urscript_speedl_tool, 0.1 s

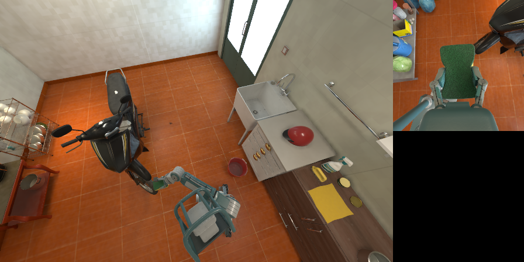R -243 1010 133, -65 74 -18, -26 0 97, 46. Base. Camera 1493, 0 88 47, 100 0 0

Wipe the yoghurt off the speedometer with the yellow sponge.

speedl(in_tool([-0.002, -0.002, -0.005, 0.00, 0.00, 0.00]), a=5)
rq_move(92)
set_base([0.022, 0.117, 0.32])
